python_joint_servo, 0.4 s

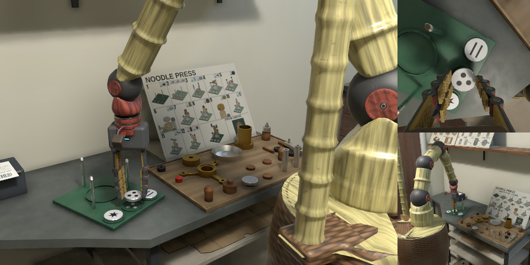R joints -37 25 35 89 -1 32 66, 481 335 863, -1 -1 -100, -49 -87 2, 45. Torso joints 261. Base. Camera -429 566 1372, 85 -39 -35, -41 -91 1
arm.servo_j([-0.639, 0.431, 0.605, 1.552, -0.009, 0.563, 1.158])
arm.gripper.move(0.045)
torso.move(0.261)
base.move(0.000, 0.000, 0.000)

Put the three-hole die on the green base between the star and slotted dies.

arm.servo_j([-0.646, 0.458, 0.614, 1.535, -0.005, 0.540, 1.157])
arm.gripper.move(0.035)
